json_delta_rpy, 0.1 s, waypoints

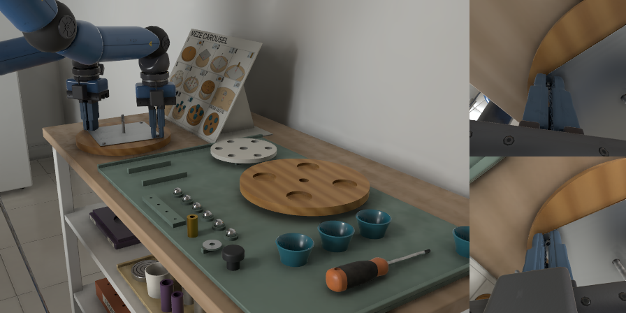R 491 147 35, 0 0 -100, -99 14 0, 8. L 340 266 35, 0 1 -100, 78 -62 0, 8. Base. Camera 235 -1126 429, 32 88 -34, 94 -34 0

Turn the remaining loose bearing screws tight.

{"right": {"position": {"x": -0.1, "y": 0.3, "z": 0.3}, "rotation": {"roll": 0.0, "pitch": 0.0, "yaw": -26.9}, "grip": 0.15}, "left": {"position": {"x": 0.2, "y": -0.2, "z": 0.6}, "rotation": {"roll": -0.2, "pitch": 0.1, "yaw": -27.0}, "grip": 0.15}, "base": {"forward": 0.5, "left": 1.0, "turn_left": 0.0}}
